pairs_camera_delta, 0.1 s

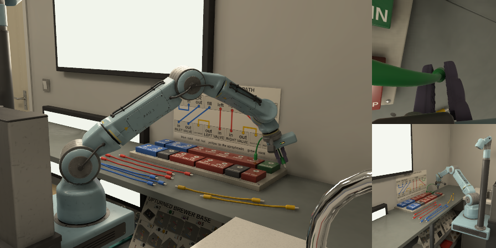R 352 134 1302, 38 91 19, 92 -34 -18, 12. Base. Camera 474, 2 -98 -19

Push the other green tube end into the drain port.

position x=-2 y=-36 z=+25 rotation rx=+8.9 ry=-0.5 rz=+5.7 grip=-11 | base forward=+0 left=+0 turn_left=+0.0
